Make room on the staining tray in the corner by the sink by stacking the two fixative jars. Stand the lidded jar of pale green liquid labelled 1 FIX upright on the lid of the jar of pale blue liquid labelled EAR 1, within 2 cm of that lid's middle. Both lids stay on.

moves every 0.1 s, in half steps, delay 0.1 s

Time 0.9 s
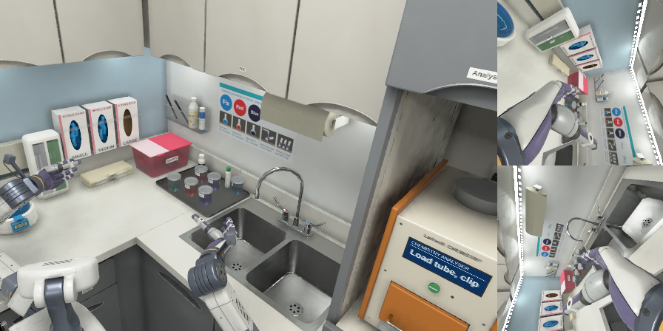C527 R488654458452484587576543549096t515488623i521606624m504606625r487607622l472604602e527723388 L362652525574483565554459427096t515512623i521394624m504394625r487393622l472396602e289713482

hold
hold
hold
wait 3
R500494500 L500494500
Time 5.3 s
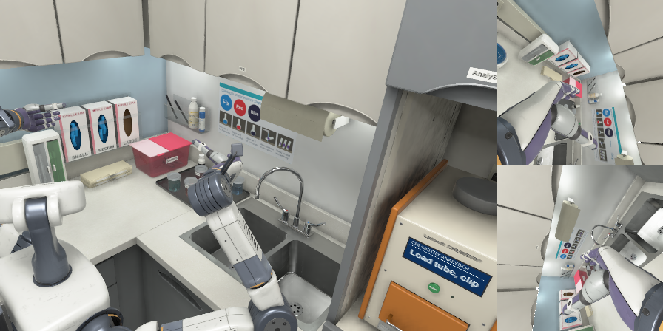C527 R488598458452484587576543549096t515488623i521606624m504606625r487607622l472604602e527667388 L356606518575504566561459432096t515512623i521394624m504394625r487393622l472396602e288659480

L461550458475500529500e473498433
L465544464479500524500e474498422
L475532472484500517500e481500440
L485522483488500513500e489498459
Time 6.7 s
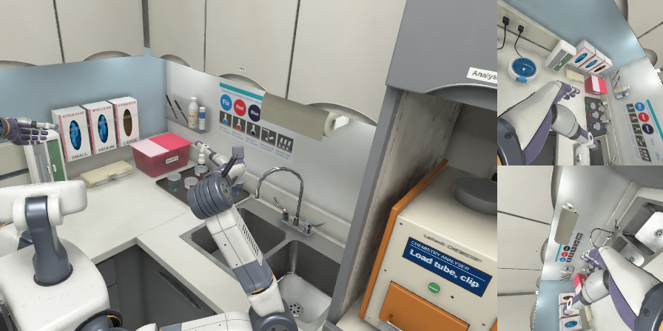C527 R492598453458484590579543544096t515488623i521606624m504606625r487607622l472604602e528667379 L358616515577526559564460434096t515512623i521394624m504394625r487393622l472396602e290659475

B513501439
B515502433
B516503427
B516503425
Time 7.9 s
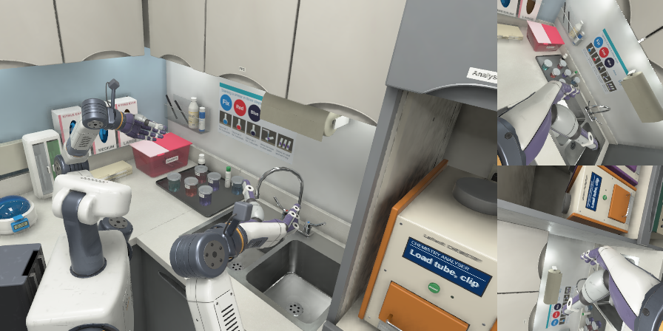C527 R520598400516484597590543492096t515488623i521606624m504606625r487607622l472604602e508667321 L444616528596526505515460410096t515512623i521394624m504394625r487393622l472396602e363659533

B503502485
hold
hold
hold
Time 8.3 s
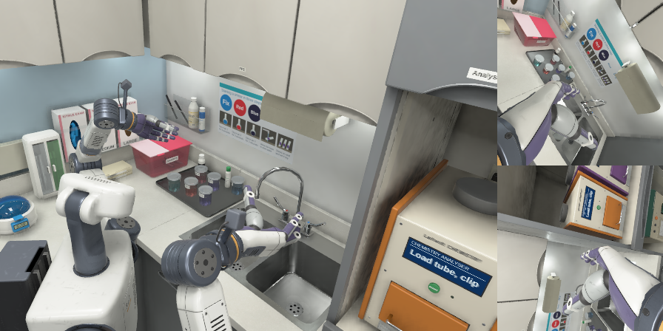C527 R521598398519484597590543489096t515488623i521606624m504606625r487607622l472604602e506667319 L448616527597526502513460409096t515512623i521394624m504394625r487393622l472396602e367659535

hold
hold
hold
hold
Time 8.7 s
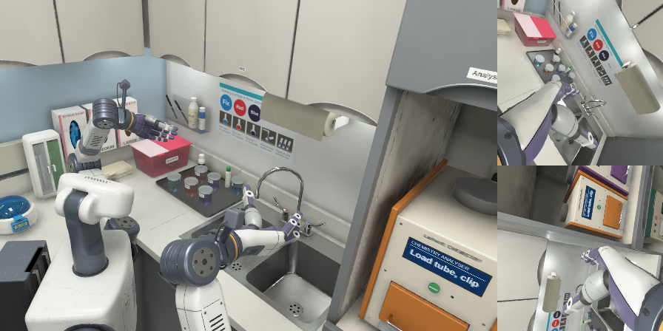C527 R520598398519484597590543490096t515488623i521606624m504606625r487607622l472604602e506667319 L448616527597526502513460409096t515512623i521394624m504394625r487393622l472396602e367659535

hold
L503506510501498502500t500496501i500504501m500505500r500505500l500503502e489500491
L511516522502496506500e478502484
L519530540504492511500t500496501i500507501m500505500r500505500l500503502e472500477
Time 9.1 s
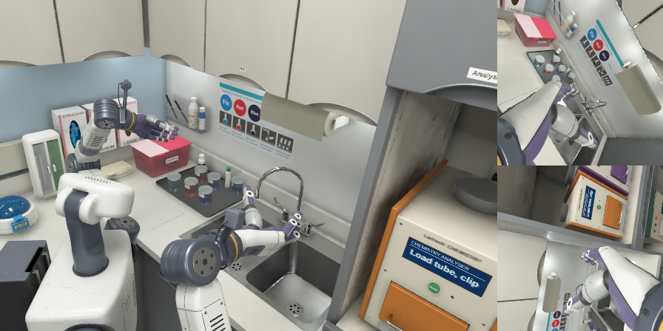C527 R520598398519484597590543490096t515488623i521606624m504606625r487607622l472604602e506667319 L449618529596528503515461409096t515509624i521398625m504398625r488397622l472398604e365659533

L524540557505490515500t500495500m500505500r500505500l500504502e481504487
L527552573506486519500t500489502i500504501m500502500e496510501
L528560583507484521500t500497500i500501500m500502500e507512510
L528566588507484523500t500490501i500506500m500503500e507514510
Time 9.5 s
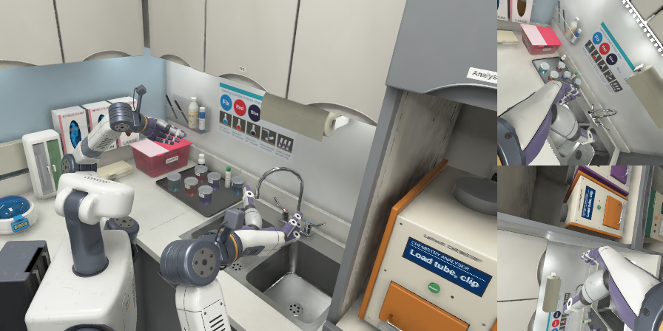C527 R520598398519484597590543489096t515488623i521606624m504606625r487607622l472604602e506667319 L454628543591539513526467409083t515501625i521403626m504401625r488402622l472402605e364661533

L523568587508484525500t500503499i500498499m500501500
L515568588508482525500i500498499
L508568586508480525500
L502570587508480525500
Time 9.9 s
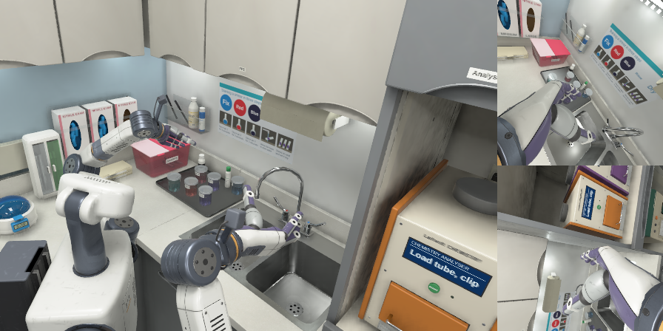C527 R520598398519484597590543489096t515488623i521606624m504606625r487607622l472604602e506667319 L457642561582552524541477412085t515503624i521403625m504403625r488402622l472402606e364663534

L498574587508482525500
L491574585508482525500
L484574583508482525500
L477574581507486517500e489510493
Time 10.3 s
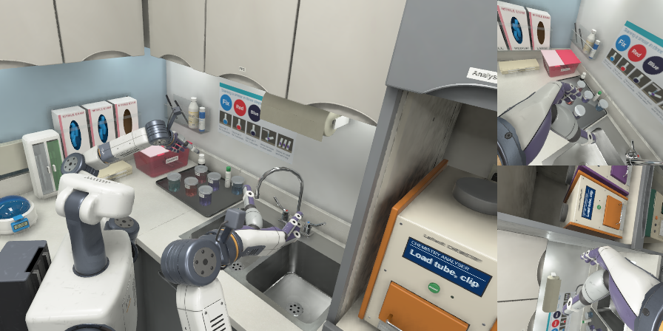C527 R520598398519484597590543489096t515488623i521606624m504606625r487607622l472604602e506667319 L454659580566565537555491417085t515503624i521403625m504403625r488402622l472402606e363662532

L471576581505490509500e482520489
L462576579502494506500e474524483
L457576576501496504500
L452574574501496504500
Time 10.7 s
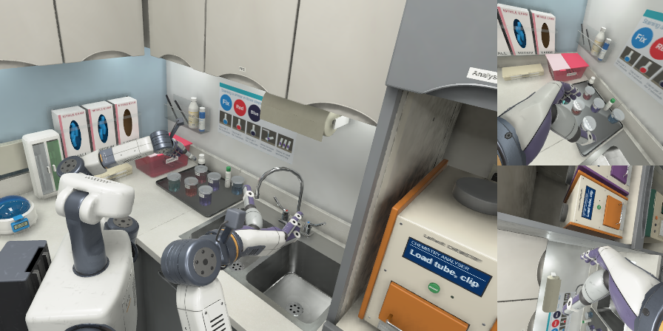C527 R520598398519484597590543490096t515488623i521606624m504606625r487607622l472604602e506667319 L448672594563566540558494419085t515503624i521403625m504403625r488402622l472402606e358667529

L447574571501496504500
L442572569501496504500
L439572565501496504500
L434570563503496503500
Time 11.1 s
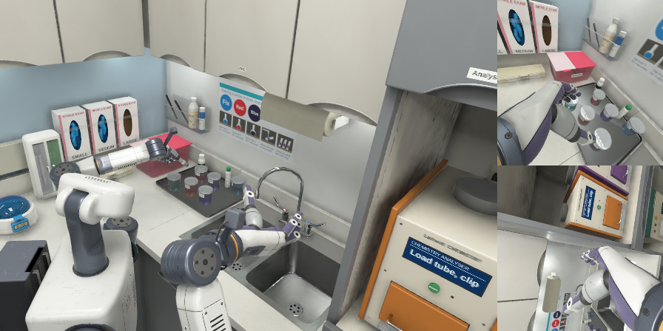C527 R520598398519484597590543490096t515488623i521606624m504606625r487607622l472604602e506667319 L436689610560568542560497420085t515503624i521403625m504403625r488402622l472402606e353670525

L429570560503496503500
L426568557501496504500
L425566555
L433558548501498504500
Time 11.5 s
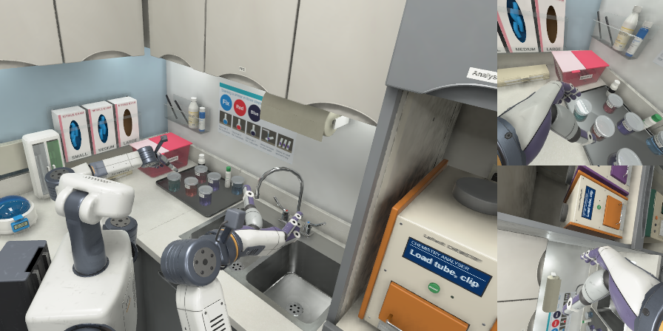C527 R520598398519484597590543490096t515488623i521606624m504606625r487607622l472604602e506667319 L421703621558569544561498421085t515503624i521403625m504403625r488402622l472402606e350674522

L443550539
L458536528501498502500
L470524518
L486512509501498502500
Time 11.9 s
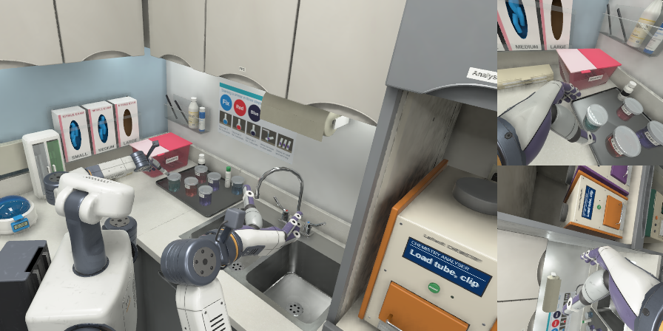C527 R520598398519484597590543489096t515488623i521606624m504606625r487607622l472604602e506667319 L413709626557569544562500421085t515503624i521403625m504403625r488402622l472402606e349677521

hold
hold
hold
L506508506
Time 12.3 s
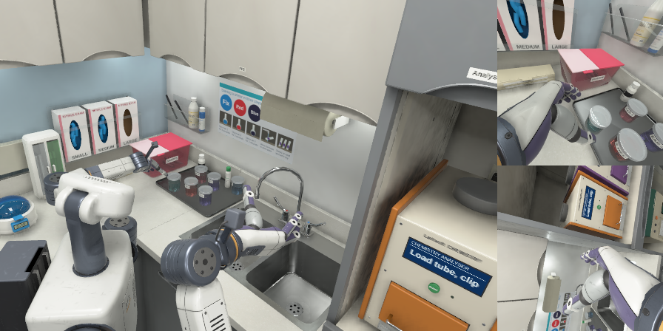C527 R520598398519484597590543489096t515488623i521606624m504606625r487607622l472604602e506667319 L413710626556570545562500422085t515503624i521403625m504403625r488402622l472402606e349677521

L511518513
L520536523
L527546531
L532552534
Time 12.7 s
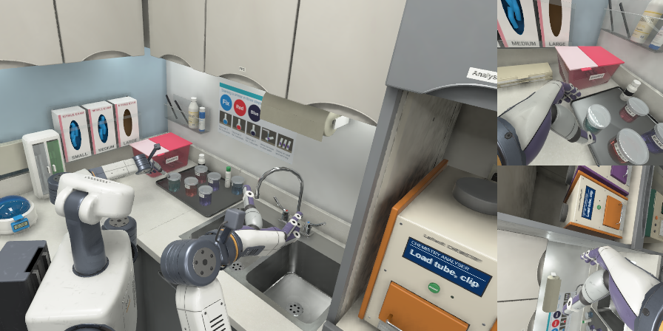C527 R520598398519484597590543489096t515488623i521606624m504606625r487607622l472604602e506667319 L416716630556570545562500422085t515503624i521403625m504403625r488402622l472402606e352679525

L531550532
L532546530
L532540528t500496500i500504500m500505500r500504500l500501500
L531540526t500490501i500506501m500503500l501504502
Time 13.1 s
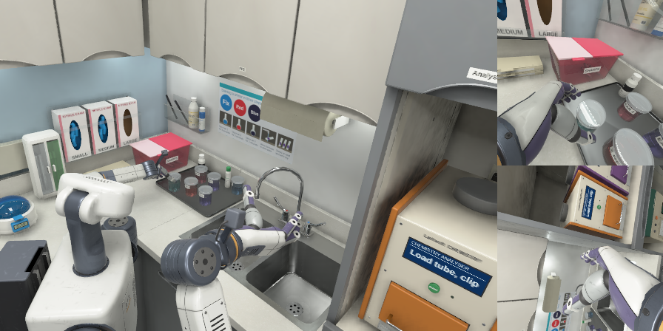C527 R520598398519484597590543489096t515488623i521606624m504606625r487607622l472604602e506667319 L423725637556570545562500422083t515502624i521404625m504404625r488403622l472402606e359683532

L531538524t500497500i500503500m500503500l501500500
L525530519t500490501i500506501m500503500l500502501
L517522515t500502500i500499500m500501500r500501500
L509510508
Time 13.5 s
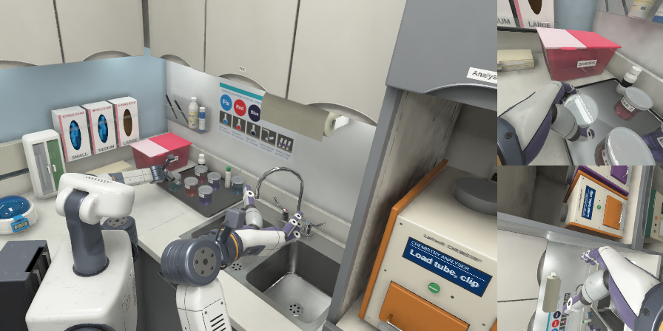C527 R520598398519484597590543489096t515488623i521606624m504606625r487607622l472604602e506667319 L428732641556570545562500422070t515494625i521410626m504408625r488406622l473407608e364685536

Lt500505499
hold
Lt500497500i500505500m500506500r500506500l500506501
Lt500488500i500511500m500512500r500512500l500512501
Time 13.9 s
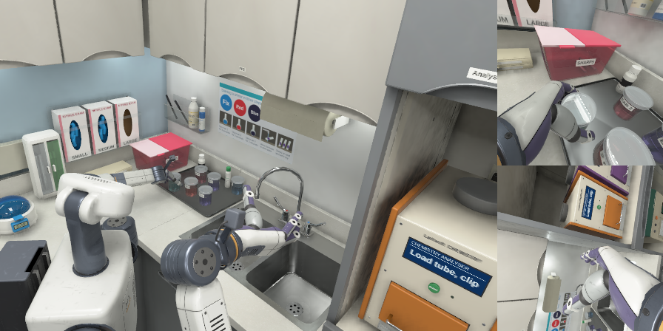C527 R520598398519484597590543489096t515488623i521606624m504606625r487607622l472604602e506667319 L428732641556570545562500422075t515498624i521408626m504408625r488408622l473409609e365686537

Li500511500m500512500r500512500l500512501
Lt500490500i500511500m500512500r500512500l500508499
Lt500504500i500512500m500512500r500512500l500509499
Lt500501500i500501500m500500499r499500500l500501500
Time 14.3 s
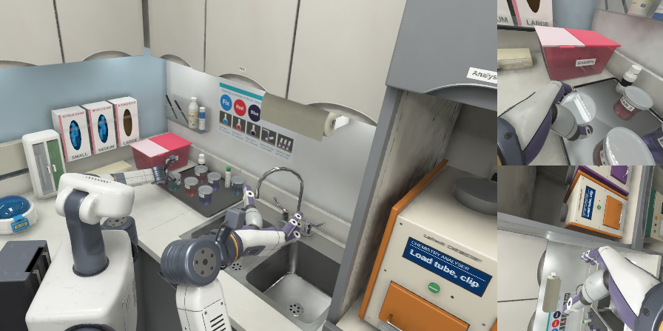C527 R520598398519484597590543489096t515488623i521606624m504606625r487607622l472604602e506667319 L428732641556570545562500422053t515491625i521424626m504422626r488422622l473424609e365686537

Lt500483498i500503499m500500499r500501500
Lt502466494i500508498m500502499r500502499
L500502500t503462491i500515497m500509498r501505499
Lt502466491m500511497
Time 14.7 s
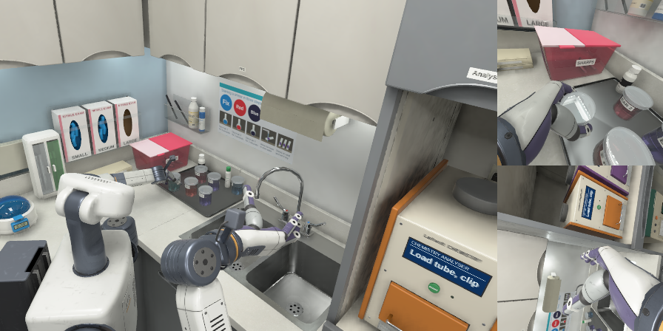C527 R520598398519484597590543489096t515488623i521606624m504606625r487607622l472604602e506667319 L428732641556570545562500422046t516484624i521426625m504420625r487420622l473423610e365686537

Lt501464490i499517496m500516497l500504500
hold
hold
Lr500506499
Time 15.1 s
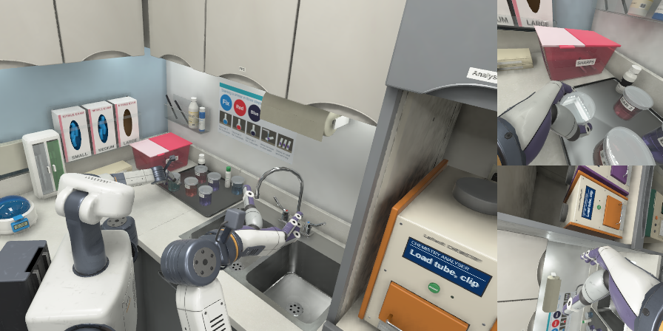C527 R520598398519484597590543489096t515488623i521606624m504606625r487607622l472604602e506667319 L428732641556570545562500422045t516484624i521427624m504421625r488420622l473426610e365686537

L500494500
L500484500
L500466500
L499446498
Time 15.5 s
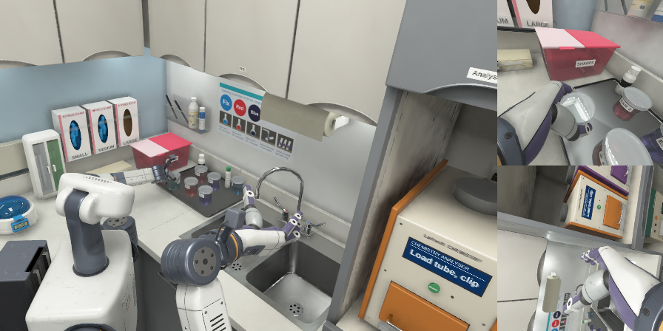C527 R520598398519484597590543489096t515488623i521606624m504606625r487607622l472604602e506667319 L428728641556570545562500422042t516483624i520429624m503422626r487421621l473426610e365685537

L499426498t500466490r501507499l500502500
L499416498
L500410500499500498500
L498410501i500513498
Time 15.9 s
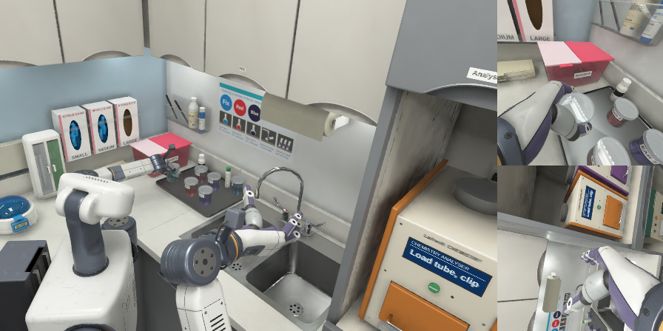C527 R520598398519484597590543489096t515488623i521606624m504606625r487607622l472604602e506667319 L428714641556570545562500422042t516483624i520429624m503422626r487421621l472427610e364680536

L511418501
L534428500500502500500
L563450501500504500500e538498528
L587476502502506499500
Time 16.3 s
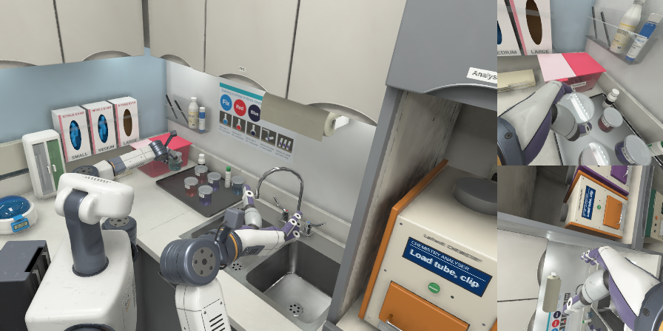C527 R520598398519484597590543489096t515488623i521606624m504606625r487607622l472604602e506667319 L434700641557569544561499421042t516483624i521429624m503422626r487421621l472427610e367678538

L602496503502506499500
L608502502500508500500
L606502502500508500500t499466490m501513496
L605500500500506500500
